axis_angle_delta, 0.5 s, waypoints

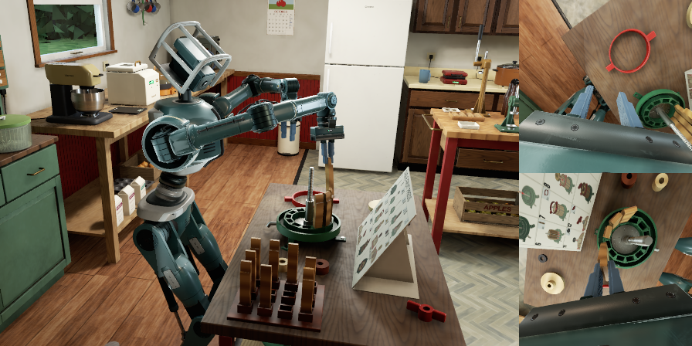R 543 28 278, 11 -17 -98, -87 -50 -1, 11. L 360 289 282, 1 0 -100, 74 -68 1, 44. Base. Camera 616 -1592 799, -18 92 -34, 98 20 2

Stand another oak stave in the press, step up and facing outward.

right position: 0.0 0.3 -4.9; rotation: -0.05 0.00 1.00 0.8; gripper: 0.0
left position: 0.0 0.0 0.0
base: 0.0 0.0 0.0
